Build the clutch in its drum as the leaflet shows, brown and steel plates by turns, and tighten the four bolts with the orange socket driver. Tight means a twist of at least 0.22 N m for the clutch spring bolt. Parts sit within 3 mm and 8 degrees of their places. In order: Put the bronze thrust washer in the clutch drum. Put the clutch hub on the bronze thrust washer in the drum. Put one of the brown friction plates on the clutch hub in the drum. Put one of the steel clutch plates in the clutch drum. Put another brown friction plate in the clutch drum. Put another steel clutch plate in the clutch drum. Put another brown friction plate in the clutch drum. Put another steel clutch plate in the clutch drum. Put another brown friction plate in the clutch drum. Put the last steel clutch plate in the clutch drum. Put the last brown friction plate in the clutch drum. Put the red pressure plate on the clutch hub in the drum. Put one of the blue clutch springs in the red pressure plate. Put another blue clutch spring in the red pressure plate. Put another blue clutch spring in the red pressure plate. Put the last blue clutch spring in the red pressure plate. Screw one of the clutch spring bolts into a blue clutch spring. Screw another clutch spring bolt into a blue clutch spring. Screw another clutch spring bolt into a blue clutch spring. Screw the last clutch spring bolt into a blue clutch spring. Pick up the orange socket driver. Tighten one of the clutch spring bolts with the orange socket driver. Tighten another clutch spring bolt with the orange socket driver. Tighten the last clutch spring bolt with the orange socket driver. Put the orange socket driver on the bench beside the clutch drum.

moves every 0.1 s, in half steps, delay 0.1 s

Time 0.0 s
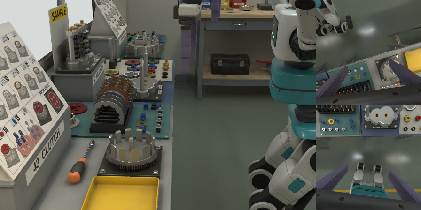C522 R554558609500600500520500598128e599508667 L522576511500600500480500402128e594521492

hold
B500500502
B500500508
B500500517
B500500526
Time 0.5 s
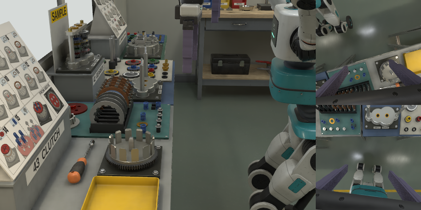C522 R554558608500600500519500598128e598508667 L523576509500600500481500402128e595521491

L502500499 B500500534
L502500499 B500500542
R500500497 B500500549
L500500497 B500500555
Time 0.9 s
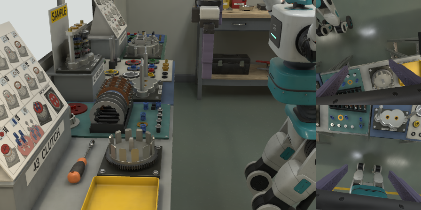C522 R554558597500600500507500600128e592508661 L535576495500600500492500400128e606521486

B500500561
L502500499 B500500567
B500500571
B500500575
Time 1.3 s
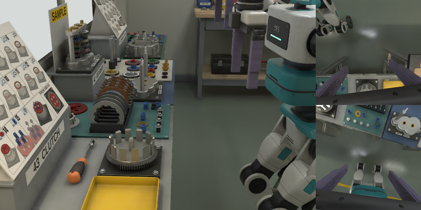C522 R557558579500600500488500599128e582509650 L558576475500600500512500401128e629521480

B500500578
B500500580
B500500580
B500500580
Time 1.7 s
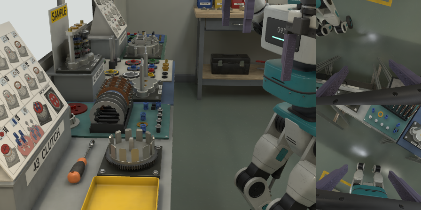C522 R565558558500600500464500593128e572509633 L591576457500600500535500406128e658521479

B500500580
B500500579
B500500576
B500500572
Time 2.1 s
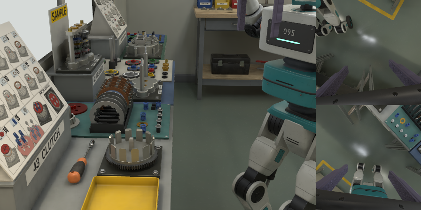C522 R579558539500600500443500582128e567509613 L628576448499600500557501418128e688521486

B500500567
B500500562
B500500557
B500500551
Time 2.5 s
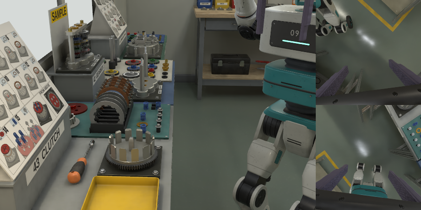C522 R593558526500600500427500569128e566509596 L660576447499600500572500431128e711521497

B500500544
B500500536
R498500501 L497500500 B500500527
B500500519
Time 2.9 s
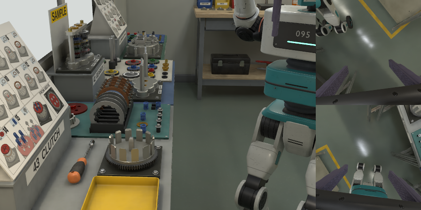C522 R603558520500600500419500559128e568509585 L679576450499600500581500441128e725521507

B500500511
L497500500 B501500504
B507500500
R497500500 B515500500
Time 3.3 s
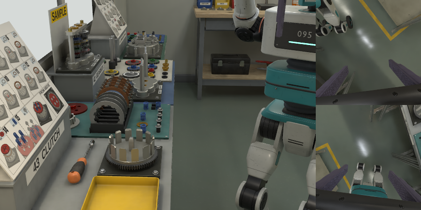C522 R605558519500600500418500557128e568508582 L683576451500600500582500443128e728521510

B524500500
B533500500
B541500500
B548500501
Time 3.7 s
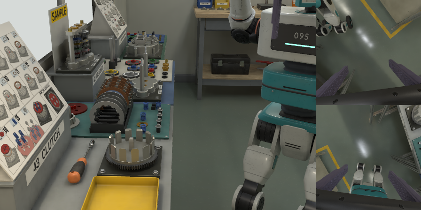C522 R598558509500600500418500557128e563508574 L676576441500600500582500443128e723521501

B554500501
B559500500
B563500500
B566500500
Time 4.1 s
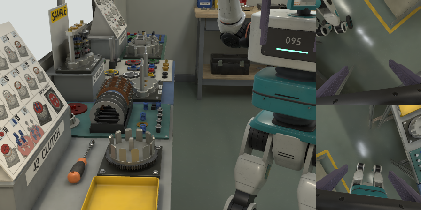C522 R584558489500600500418500557128e549508555 L662576421500600500582500443128e709521482

B568500500
B568500500
B567500501
B566500501
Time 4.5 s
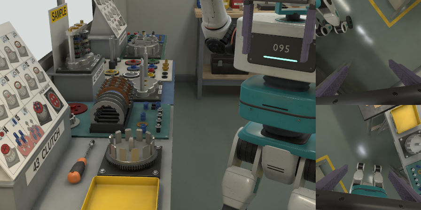C522 R567558464500600500418500557128e532508530 L645576396500600500582500443128e692521458

B564500500
B559500500
B554500500
B548500500
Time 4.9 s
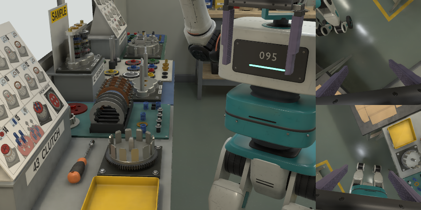C522 R551558441500600500417500556128e517509507 L629576373500600500582500443128e677521434

B541500500
B534500500
B526500500
B517500501
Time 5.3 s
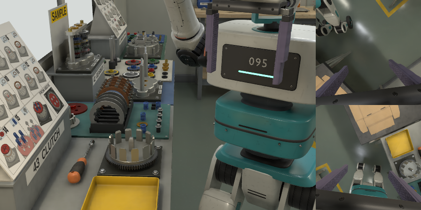C522 R542558426500600500417500557128e506509491 L620576359500600500582500443128e666521419

B508500500
L503498503 B501500496
B499500488
B500500477
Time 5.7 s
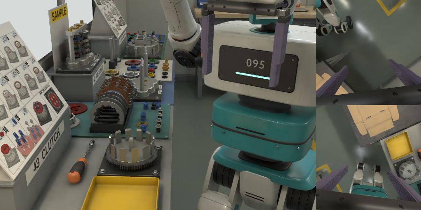C522 R539558425500600500418500557128e503509487 L617576356500600500582500443128e663521415

B500500466
L496500498 B500500456
R498500501 B501500447
L497500500 B501500439
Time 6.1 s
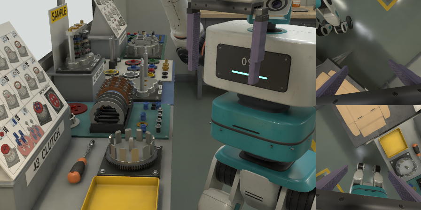C522 R530558430500600500425500566128e502509496 L600576353500600500575500434128e654521407

B500500433
R498500501 B500500428
B500500425
B500500423
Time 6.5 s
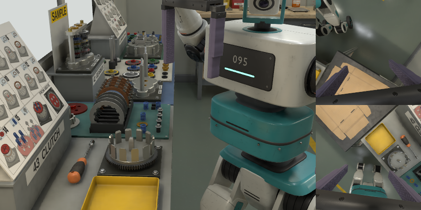C522 R515558443500600500441500580128e501509512 L566576353500600500559500419128e631521395

B500500423
B500500425
B500500428
B500500433
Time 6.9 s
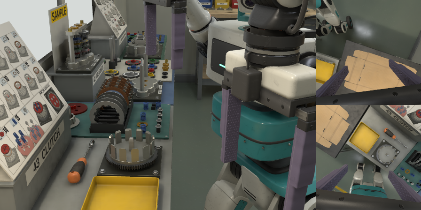C522 R502558460500600500461500592128e504509531 L531576361500600500539500408128e604521387

B500500439
B500500447
B500500455
R502500499 B500500465
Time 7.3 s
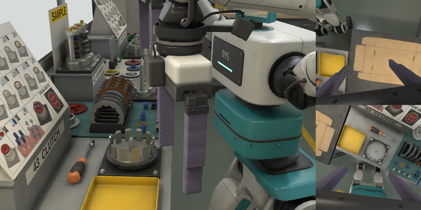C522 R494558476500600500478500598128e510509546 L505576373500600500522500402128e580521385

L502500499 B500500476
B500500487
L503500497
R502500499
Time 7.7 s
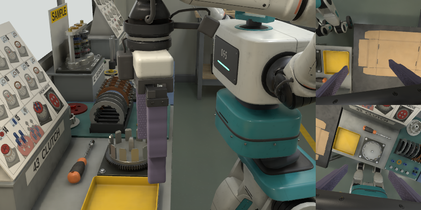C522 R493558481500600500484500599128e513509551 L497576378500600500515500401128e571521385

hold
hold
hold
R500496500 L500496500
R500484500e500484500 L500484500e500484500
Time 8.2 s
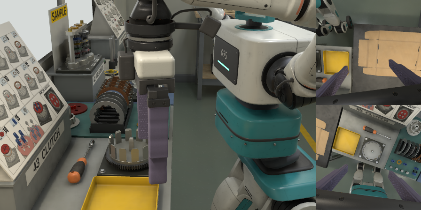C522 R493558481500600500484500599128e513508551 L497576377500600500516500401128e571521385

R500468500e500466500 L500468500e500466500
R500460500e500458500 L500458500e500458500
R500462500e498460501 L500462500e500460500
R500470500e498468501 L500472500e502468499
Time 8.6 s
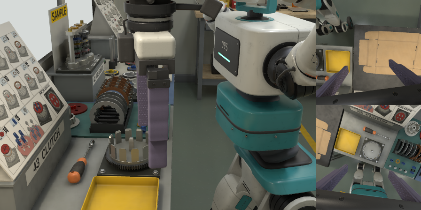C522 R493551481500600500484500599128e514503551 L497568377500600500516500401128e571515385

L500488500
hold
hold
L500498500
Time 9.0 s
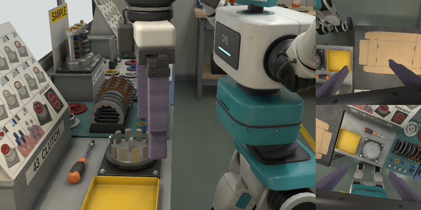C522 R493548481500600500484500599128e513499551 L497566377500600500516500401128e571511385

hold
hold
R499500498
R495502497498496501500
R488504495497492505500
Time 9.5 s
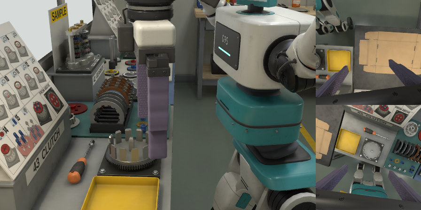C522 R493548481500600500484500599128e513499551 L497566377500600500516500401128e571511385

R482504494497488508500
R475506493495484510500
R470506489494480511500e497500508
R463508487493478514500e498500510
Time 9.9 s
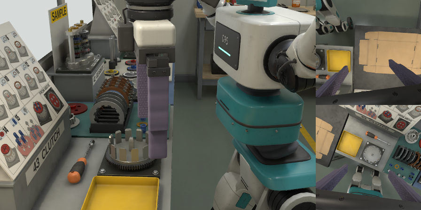C522 R489549480495600497475502597128e512499552 L497566377500600500516500401128e571511385

R458508486494472518500e495502510
R454506484494468521500e492504512
R447504482493464525500e492504515
R445502479495458528500e492504518
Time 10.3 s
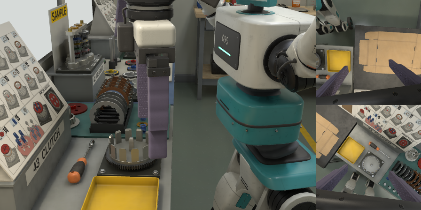C522 R480551476483598490455501589128e511500554 L497566377500600500516500401128e571511385

R442498476496454532500e490506516
R441494475497452537500e490506519
R440492473500448540500e489506520
R440488470503444543500e489508520
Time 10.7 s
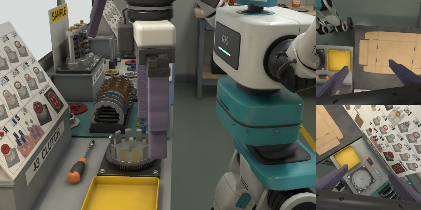C522 R467551471466592479428489569128e509501558 L497566377500600500516500401128e571511385

R443482468505440546500e490508522
R449476465508436552500e490510525
R454472463512434556500e488510526
R463468461514434562500
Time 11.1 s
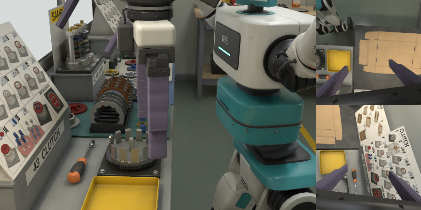C522 R454547464449578463414458530128e507503562 L497566377500600500516500401128e571511385

R473462457515432566500
R485454452518430572500
R499440448517428583500
R518420445508426591500
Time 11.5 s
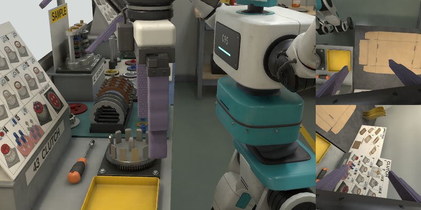C522 R448539455441555442443420482128e503506568 L497566377500600500516500401128e571511385

R541404446497430590500
R564394458487436583500e492518539
R587398472482440574500e493518541
R606410488482442568500e490524540
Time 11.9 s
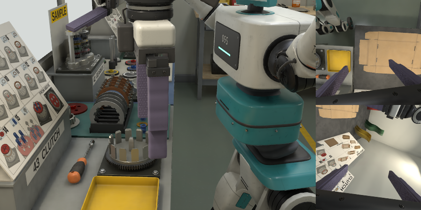C522 R456519444454518413519406471128e501510576 L497566377500600500516500401128e571511385

R619434505485442566500e489528539
R626464523490442567500e490530540
R632494536495442568500e492530539
R630528549504444565500e495528536
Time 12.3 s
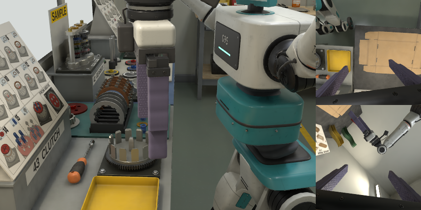C522 R482504444494494400571430500128e499515585 L497566377500600500516500401128e571511385

R620554562508446564500e497526537
R603580572513448563500e499526535
R584600581517452562500e499526533
R560616588523456560500e501524531
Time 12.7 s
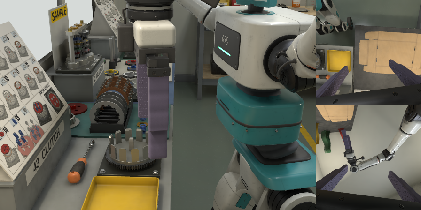C522 R509515457534507406591471531128e499521594 L497566377500600500516500401128e571511385

R537624595529460557500e501524528
R514628599533464556500e502522527
R494626603533468553500e505520524
R477620605536474551500e505520524
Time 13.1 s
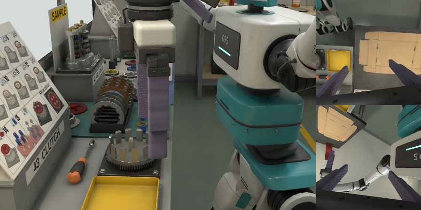C522 R518542478549544424583503555128e500527601 L497566377500600500516500401128e571511385

R464610605538478547500e506516522
R453598604540482542500e506512519
R445584604538486538500e506512516
R442570601539490535500e506512516
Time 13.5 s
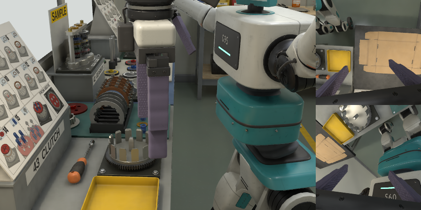C522 R511567501538577449569513571128e501531607 L497566377500600500516500401128e571511385

R444556597536494532500e506512513
R446544590533496529500e506510513
R449534584531498526500e506506510
R454524575528500520500e504508510
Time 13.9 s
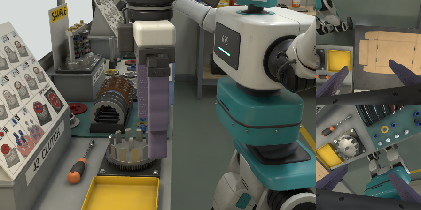C522 R498580523519594473561509578128e503535611 L497566377500600500516500401128e571511385

R460516567526500517500e504508510
R465512557522500516500e504506507
R473508548517502514500e503504503
R481504535514502509500e501504504
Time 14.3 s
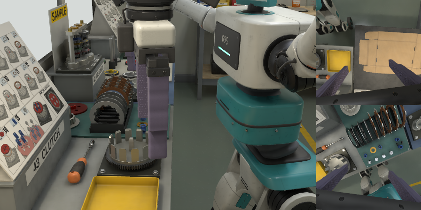C522 R489584538506600492560503580128e504537614 L497566377500600500516500401128e571511385

R485502526511502506500
R492502515
R497500505503500503500
R501500502501500502500
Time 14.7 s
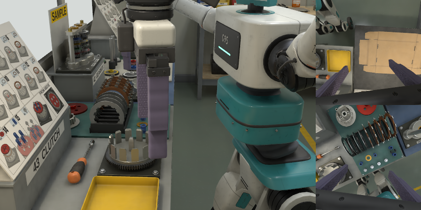C522 R486585544501600500561500579128e505537615 L497566377500600500516500401128e571511385

hold
R500500500
hold
hold
L497502503500504500500
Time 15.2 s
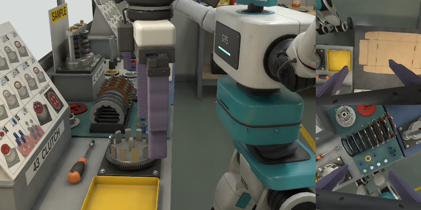C522 R486585545500600500561500579128e505537615 L497566377500600500516500401128e571511385

L493504504500508503500
L487508506500512503500
L485510510501514504500e495498504
L481512514501520504500e497496505
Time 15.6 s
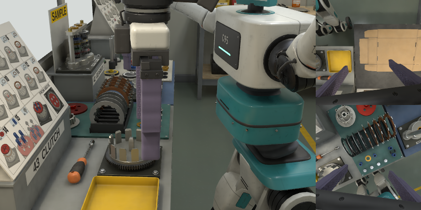C522 R486585545500600500561500579128e505537615 L495567379498600500509500400128e571511385

L476514515501524507500e497496503
L473518518501528510500e497498503
L470522521501532510500e495498504
L467522523501534510500e493498504
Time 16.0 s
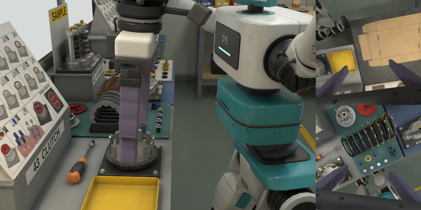C522 R486585545500600500561500579128e505537615 L490571382493600502489501401128e570510386

L464524529499538511500e493496504
L464526531499542514500e493496504
L461528534499544514500e493498504
L459530538499546517500e490498504
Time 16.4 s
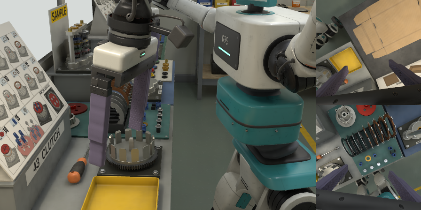C522 R486585545500600500561500579128e505537615 L482576389485599505460498409128e568510387

L459532541497550518500e493496504
L460532543497552518500e491496505
L461534544496552520500e491498505
L460534543494554524500e493498504
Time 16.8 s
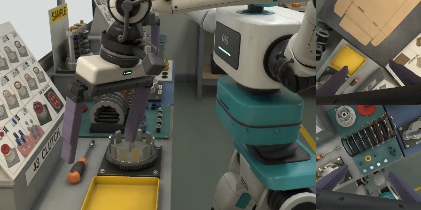C522 R486585545500600500561500579128e505537615 L473583398475596510429489431128e565509388

L461534534488554526500e494496505
L463534522484554530500e498496504
L463532500475554535500e506496500
L467526471465550539500e514496498
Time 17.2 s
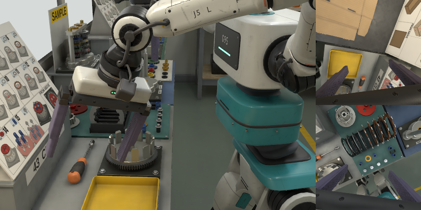C522 R486585545500600500561500579128e505537615 L465591404461591514412467467128e563508389

L473518444458546540500e523498496
L482508431452544542500e533500495
L492500433449544542500e539500493
L500492445448546540500e539502493
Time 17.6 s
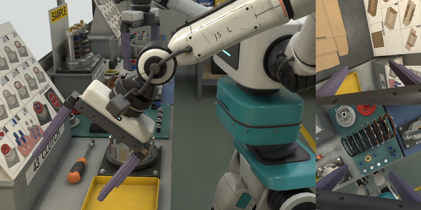C522 R486585545500600500561500579128e505537615 L460595392437578503424437515128e568508388

L507486462448548540500
L518482481449548542500
L525470502453548543500e549508492
L523450517464544547500e558524481
